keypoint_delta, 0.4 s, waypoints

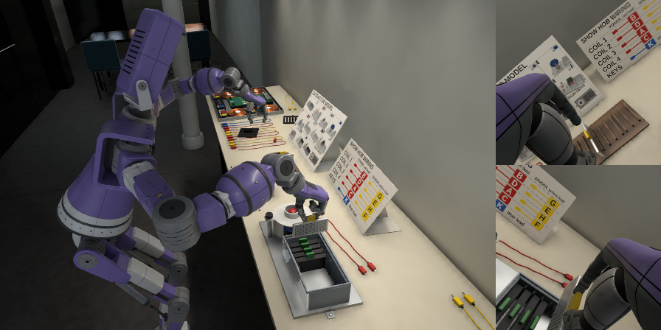R 145 649 821, 0 100 0, 97 0 24, 12, tips 15 27 124, 15 63 125, 7 45 63, -10 43 56. L 7 609 1468, 0 100 0, -100 0 -4, 24, tips 15 -20 125, 15 -74 126, 6 -44 74, -10 -40 66. Base. Camera 883, -3 49 87, 100 6 0

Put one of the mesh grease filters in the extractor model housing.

R504604493515500502493499495t501512497i502489497r500500500 L500500500495500500504500500t500501500i500500500m500500500r500500500 B500500500
